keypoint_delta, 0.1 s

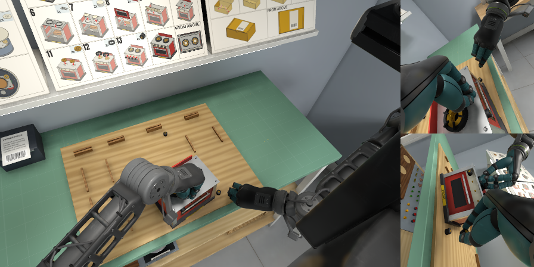R 166 725 342, -34 73 59, -93 -35 -11, 3, tips 14 32 125, 16 57 127, 7 44 68, -10 42 60. L 28 658 303, 3 100 4, -77 5 -64, 0, tips 15 -41 123, 23 -48 125, 6 -49 124, -10 -42 58. Base. Camera 798, 7 79 61, 100 -9 0

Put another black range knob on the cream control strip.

R489508476479471521488474517t501508498i501492497m500500500r500500499 L501514500502499499502499499t500494499i500501499m500502499r500500500 B500500500
